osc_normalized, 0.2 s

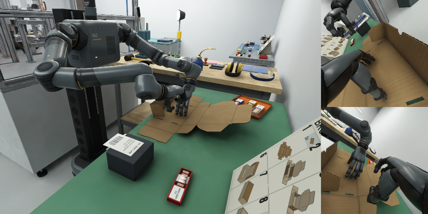R 651 -123 938, 19 43 -88, 35 81 47, 26, tips 17 17 108, 27 76 110, 6 44 75, -13 40 66. L 614 42 837, 2 -3 -100, -10 99 -3, 96, tips 17 10 121, 29 -106 123, 6 -108 125, -18 -107 121. Base. Camera 908 -786 1275, -41 79 -44, 88 47 3

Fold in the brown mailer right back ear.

[0.217, -0.122, -0.065, -0.021, 0.010, -0.070, 0.29, 0.000, -0.016, 0.025, 0.001, 0.017, 0.028, 0.000, 0.000, 0.000, 0.000, 0.000, 0.000, 0.000, 0.000, 0.000, 0.000, 0.000, 0.000, -1.00, 0.000, 0.000, 0.000, 0.000, 0.000, 0.000, 0.000, 0.000, 0.000, 0.000, 0.000, 0.000, 0.000, 0.000, 0.000]
